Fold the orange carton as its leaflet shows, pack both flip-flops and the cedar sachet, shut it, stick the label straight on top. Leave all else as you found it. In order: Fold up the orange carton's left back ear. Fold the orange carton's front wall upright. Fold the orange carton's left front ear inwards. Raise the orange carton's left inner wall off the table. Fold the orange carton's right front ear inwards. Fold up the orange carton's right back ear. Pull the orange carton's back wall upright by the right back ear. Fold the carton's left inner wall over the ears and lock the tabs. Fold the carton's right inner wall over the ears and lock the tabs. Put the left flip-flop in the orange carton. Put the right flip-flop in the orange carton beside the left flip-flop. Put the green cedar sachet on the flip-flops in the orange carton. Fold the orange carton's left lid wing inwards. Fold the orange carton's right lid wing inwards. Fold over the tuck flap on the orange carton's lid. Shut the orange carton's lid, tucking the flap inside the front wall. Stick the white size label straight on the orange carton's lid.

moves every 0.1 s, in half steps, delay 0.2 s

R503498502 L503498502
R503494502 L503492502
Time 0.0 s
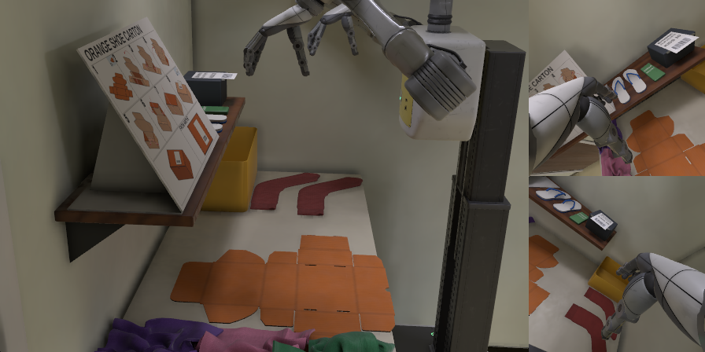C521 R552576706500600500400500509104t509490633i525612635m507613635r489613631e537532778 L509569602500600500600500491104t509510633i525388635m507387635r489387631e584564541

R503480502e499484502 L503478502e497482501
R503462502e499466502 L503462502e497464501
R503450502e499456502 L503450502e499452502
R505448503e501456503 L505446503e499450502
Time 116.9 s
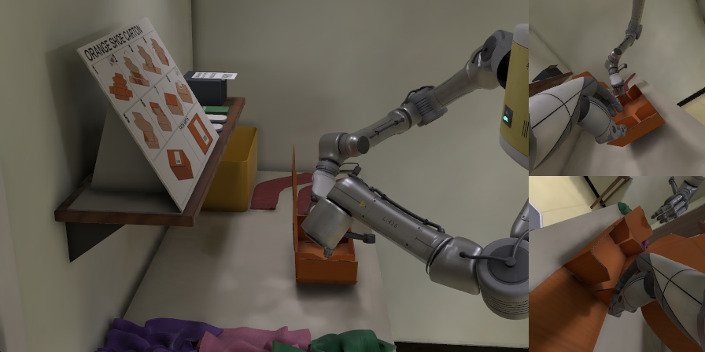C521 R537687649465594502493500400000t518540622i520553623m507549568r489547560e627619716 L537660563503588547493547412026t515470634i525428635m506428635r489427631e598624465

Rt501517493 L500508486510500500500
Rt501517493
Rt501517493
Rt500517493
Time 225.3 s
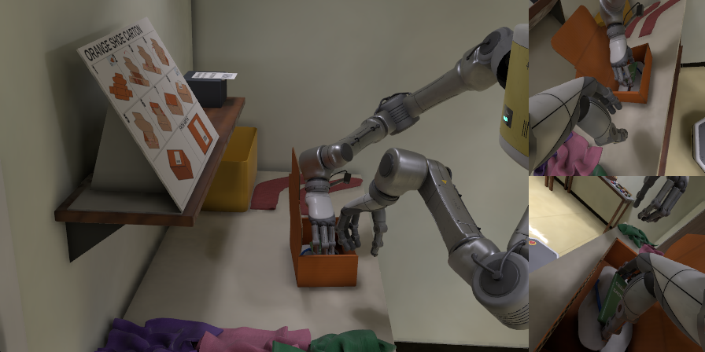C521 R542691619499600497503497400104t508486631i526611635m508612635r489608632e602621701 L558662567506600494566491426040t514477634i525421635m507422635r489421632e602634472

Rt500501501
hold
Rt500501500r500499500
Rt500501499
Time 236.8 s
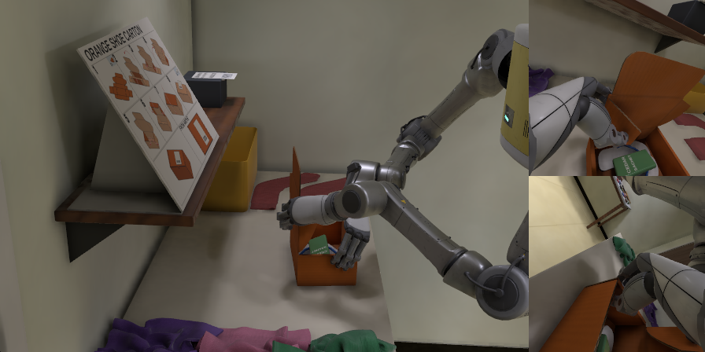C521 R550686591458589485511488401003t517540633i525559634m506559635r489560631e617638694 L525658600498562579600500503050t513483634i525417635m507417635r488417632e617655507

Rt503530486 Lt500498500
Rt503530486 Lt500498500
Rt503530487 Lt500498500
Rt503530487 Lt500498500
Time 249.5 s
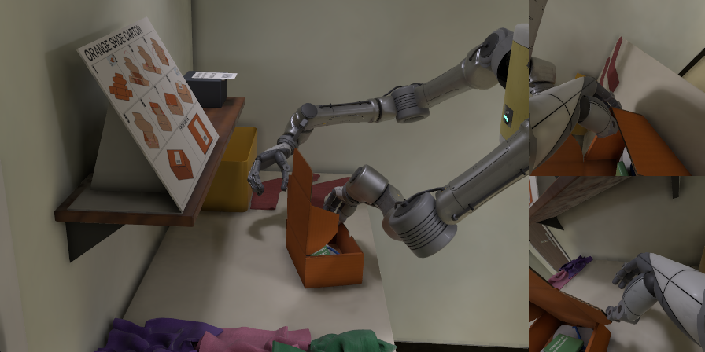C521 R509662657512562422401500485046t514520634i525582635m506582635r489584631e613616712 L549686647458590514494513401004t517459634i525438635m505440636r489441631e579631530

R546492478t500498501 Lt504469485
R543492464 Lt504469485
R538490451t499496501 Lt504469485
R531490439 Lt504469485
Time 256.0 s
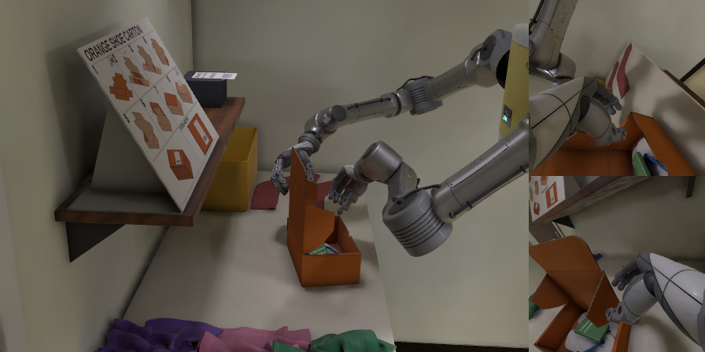C521 R524657649513562423401500484044t513517634i524577635m507577635r489577631e625611721 L555667641459590514501515401036t514475634i524423635m507423635r489423631e575627522

R533500512515468513500t501503500 L487458477517466490500e522524493
R533502508517468514500t500503500 L488458475516466491500e519522496
R534504506517466511500t500503500 L489458473514466490500e523524501
R534504506518466512500 L490458476515466488500e525524505
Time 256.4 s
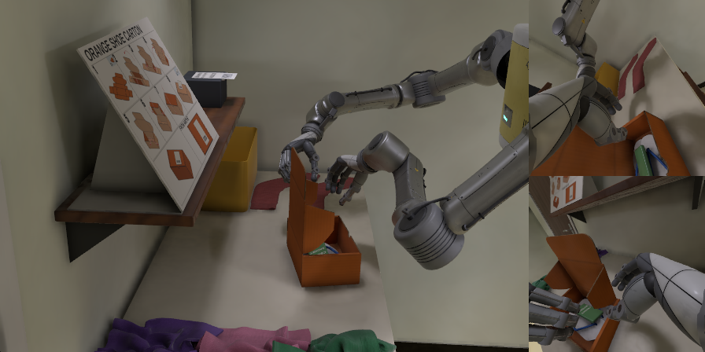C521 R532655657521570432406495465038t514522634i524577635m507577635r489577631e628607724 L552657636464592514528526408036t514475634i524423635m507423635r489423631e581633518

R534504506517466514500 L490460476515466488500
R536504507517466514500 L489458473514466490500
R534502506515466513500 L490458472514468490500
R535502505517466511500 L489460473516468491500
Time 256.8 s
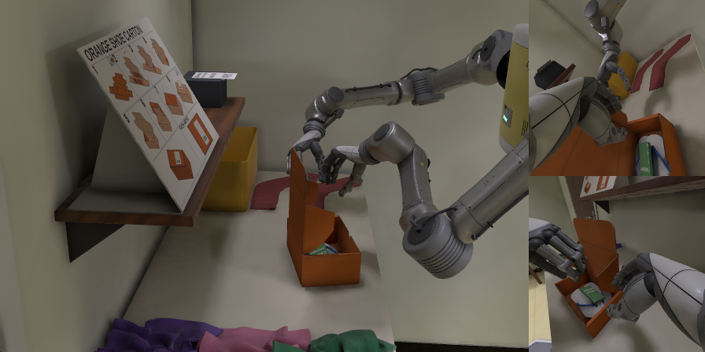C521 R538656659528579446416492446036t514524634i524577635m507577635r489577631e627606724 L550650631468593516549531419036t514475634i524423635m507423635r489423631e585637519

R534504504515468513500 L488458475514468493500
R532506502516468516500e495488504 L483454479513470495500
R526508494511470519500e496496502 L468442490515476503500e489492519
R517510485508470524500 L453432502515484513500e458464505
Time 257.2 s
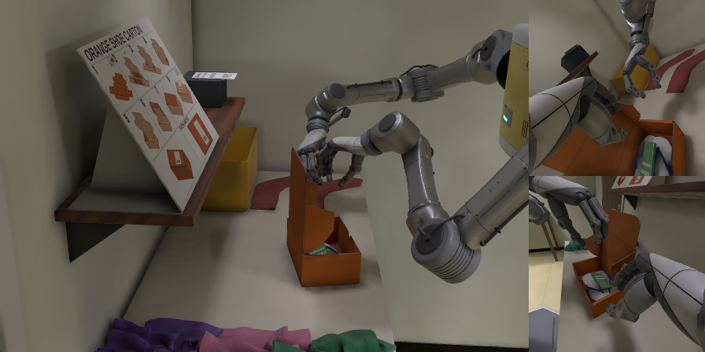C521 R546658661531588465435492425036t514524634i524577635m507577635r489577631e627603726 L546640626471594520571535439036t514475634i524423635m507423635r489423631e590642523

R511514481505470525500 L446430509515490517500e450456502
R509514480504472527500 L447436510512494518500e463466509
R509514480504472527500 L468460505507496512500e482484509
R512512479504472527500 L492482502
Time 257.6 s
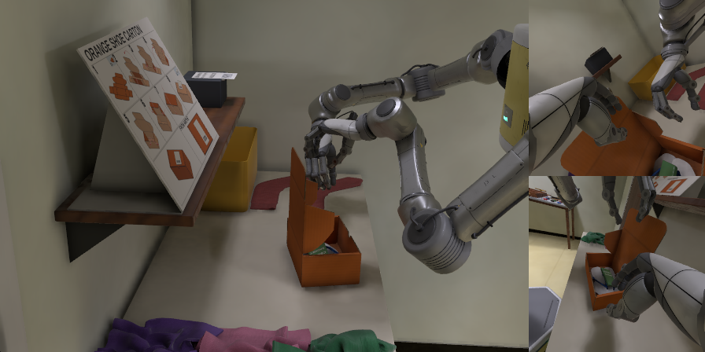C521 R548661660523594475452488413036t514524634i524577635m507577635r489577631e627604725 L538628626463589525574545450036t514475634i524423635m507423635r489423631e584636524

R512512479504472527500
R512512479504472527500
R511514481504472527500
R511514481504472527500
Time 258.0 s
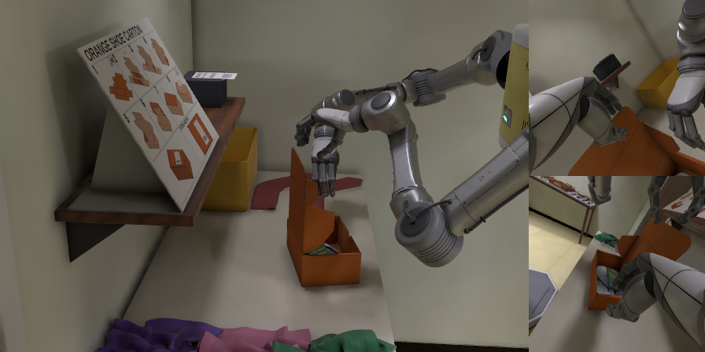C521 R549664656509598481473483405036t514524634i524577635m507577635r489577631e628607724 L533623628458587527573550453036t514475634i524423635m507423635r489423631e582634525

R511514481504472527500
R511514481504472527500
R511516481504472527500
R508518481502472526500
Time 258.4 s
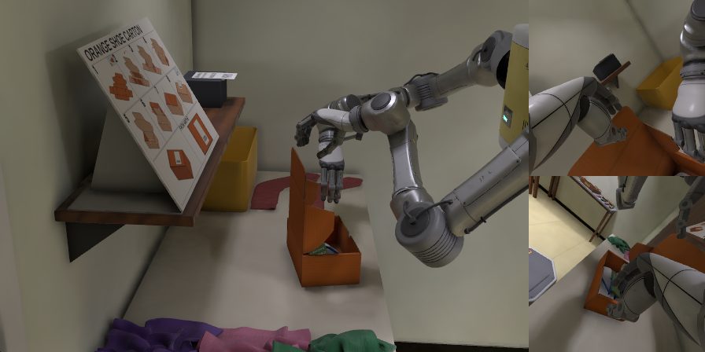C521 R551668652491598484500483401036t514524634i524577635m507577635r489577631e630611722 L533623628458587527573550453036t514475634i524423635m507423635r489423631e582634525

R497528483502480518500
R486538488502488511500
R481544492501494506500
R480544494
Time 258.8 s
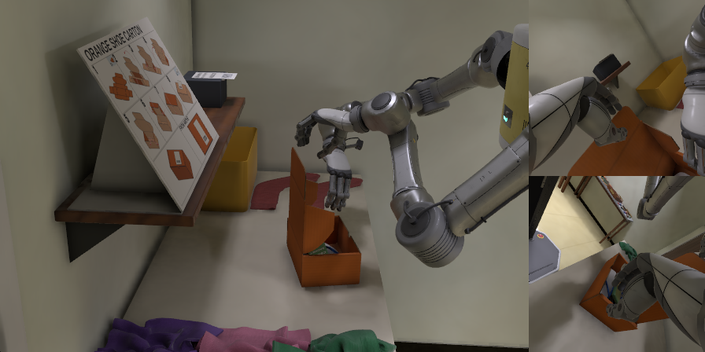C521 R550673649479596483519487403036t514524634i524577635m507577635r489577631e629615720 L533623627458587527573550453036t514475634i524423635m507423635r489423631e582634525

R486538495
R491532496
R497518498
hold
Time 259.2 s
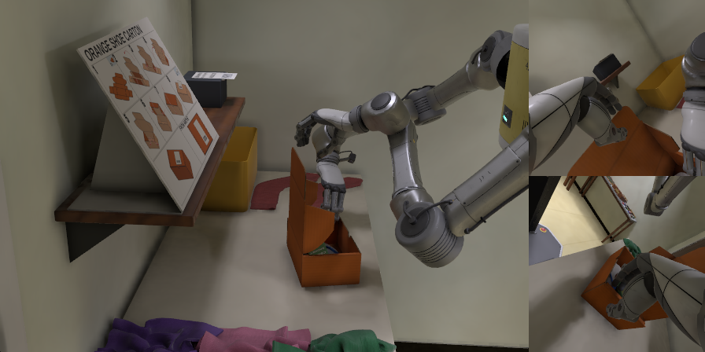C521 R546681648478596482521487403036t514524634i524577635m507577635r489577631e627619716 L533623628458587527573550453036t514475634i524423635m507423635r489423631e582634525

hold
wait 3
R502496497
hold
hold
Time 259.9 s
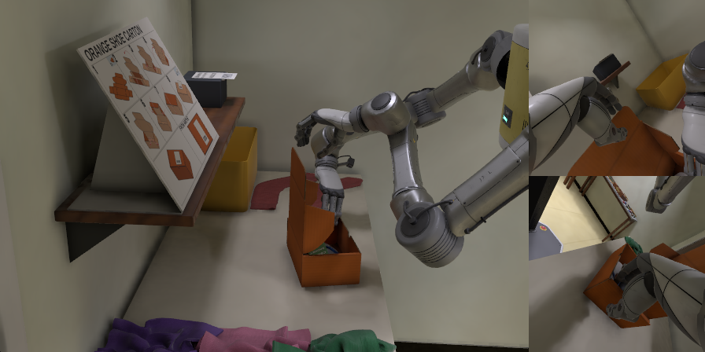C521 R546684648477596482521487403036t514524634i524577635m507577635r489577631e626620715 L533623628458587527573550453036t514475634i524423635m507423635r489423631e582634525

hold
Rt500502500i500497500m500497500r500497500
Rt501504500i500496500m500496500r500495500
Ri500496500m500496500
Rt501504500i500496500m500496500r500495500
Ri500496500m500496500r500495500
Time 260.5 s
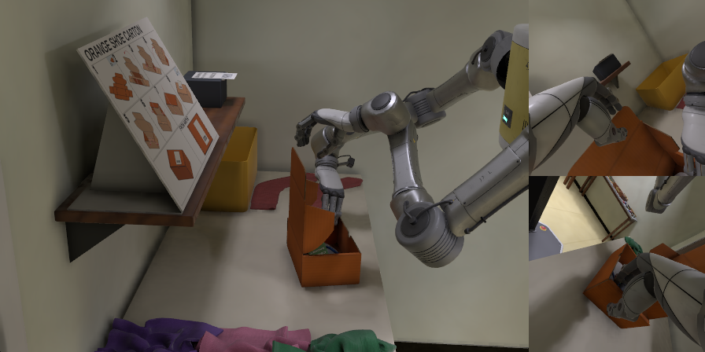C521 R546684648477596482521487403031t515527634i524574635m507573635r489574631e626620715 L533623628458587527573550453036t514475634i524423635m507423635r489423631e582634525

Rt500503500i500496500m500496500r500495500
Rt500503500i500496500m500496500r500495500
Rt501503500i500496500m500496500r500495500
Rt501503500i500496500m500496500r500495500
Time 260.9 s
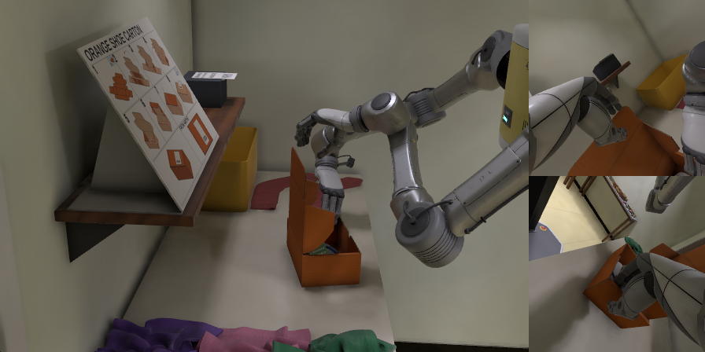C521 R546684648477596482521487403022t515530634i524569635m507569635r489568631e626620715 L533623628458587527573550453036t514475634i524423635m507423635r489423631e582634525

Rt501504500i500495500m500496500r500495500
Ri500495500m500496500r500495500
Rt501503500i500495500m500495500r500495500
Rt501503500i500501500m500495500r500501500
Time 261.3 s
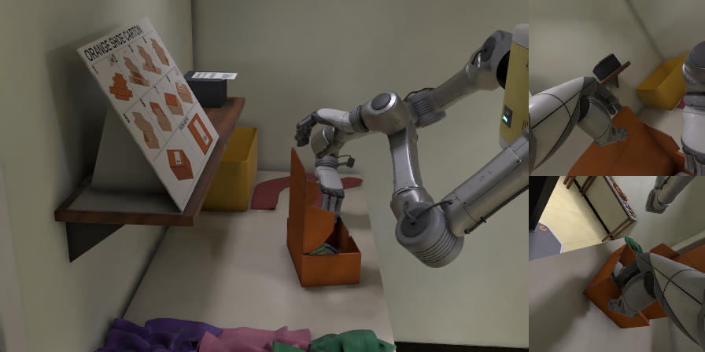C521 R546684648477596482521487403013t516534634i524564635m507564635r489562631e626620715 L533623628458587527573550453036t514475634i524423635m507423635r489423631e582634525

Rt501504500m500495500r500502500
Rt500499500i501500500m499500500r500499500
Rt501510497i499492498m500497498r500498499
Rt502521492i498485495m500494496r500496499
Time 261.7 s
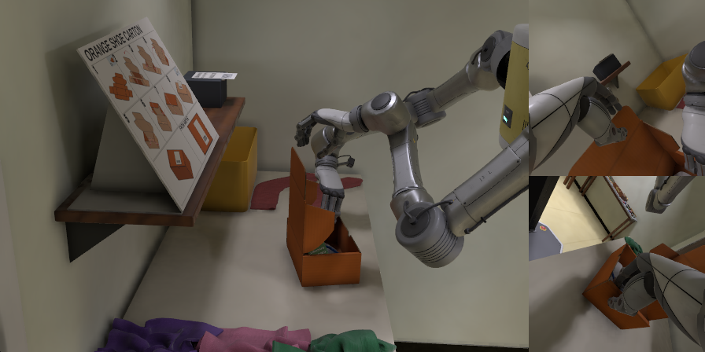C521 R546683648477596482521487403009t516537634i525563636m507560636r489561632e626620715 L533623628458587527573550453036t514475634i524423635m507423635r489423631e582634525

Rt503529488i497483493m500491496r500495498
Rt503527488m499491496
Rt503527488i497484493
Rt503527488m499491496
Rt502527488
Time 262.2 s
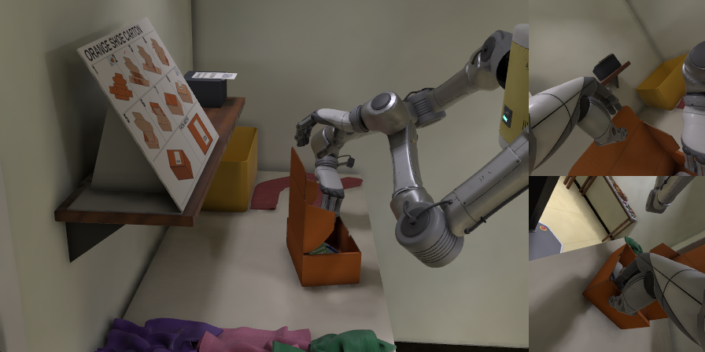C521 R546684648477596483521487403004t517539633i524560635m507559635r489559631e626620715 L533623628458587527573550453036t514475634i524423635m507423635r489423631e582634525

Rt502527489
R501498498t502527489i499483493 L489490502500498500500
R501502498t502527489 L464474510500494500500e464462514
R501506498t502527489 L438466516502490501500e447440515
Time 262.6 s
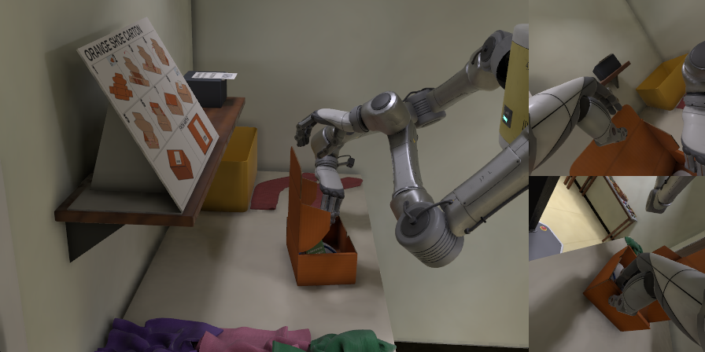C521 R546684648477596483521487403004t517539633i523560635m506559635r489558631e626620715 L532623628458587527573550453036t514475634i524423635m507423635r489423631e581634525

R501510498t502527488 L422470515502492501500e453444516
R503514499t502527489 L426486510500494500500e471464514
R503516499t501526489 L441506506e487482508
Rt501526489 L462522503e499498502
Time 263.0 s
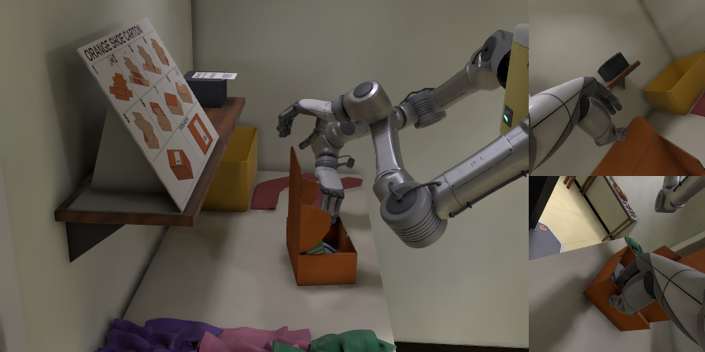C521 R546684648477596482521487403004t517540633i524560635m506559635r489558631e626620715 L519617631457587525575550457036t514475634i524423635m507423635r489423631e574625528

R501516498t503527488 L482536502
Rt503527488 L496532502
R503516499t503527488
Rt503527488 L500508500t500501501
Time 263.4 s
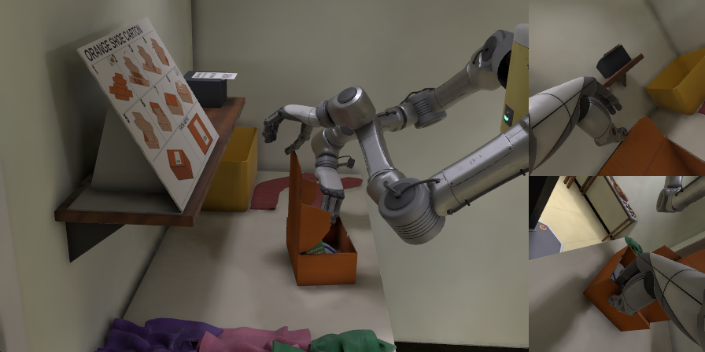C521 R546684647477596482521487403003t517540633i524560635m506559635r489558631e626620715 L513623632457587524576550457036t514475634i524423635m507423635r489423631e573624529

Rt503527488
Rt503527488 Lt499503501
Rt503527488 Lt500503500i500499500m500499500r500499500
Rt503527488 L511498502500500500500t499506500i500496500m500496500r500495500
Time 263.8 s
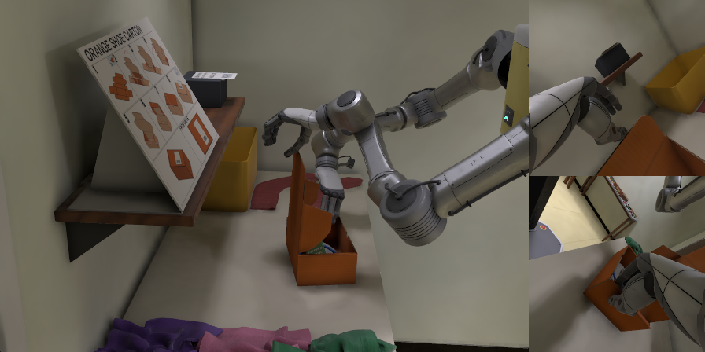C521 R546684648477596482521487403003t517540633i524560635m506559635r489558631e626620715 L512624632457587524576550457036t514475634i524423635m507423635r489423631e574625529

Rt503527488 L522498507498500496500t498510500i500493500m500492500r500492500
Rt503527488 L528498509496498492500t498510499i500494500
Rt503527488 L528500505495492489500t499508499
Rt503527488 L531502501495488489500
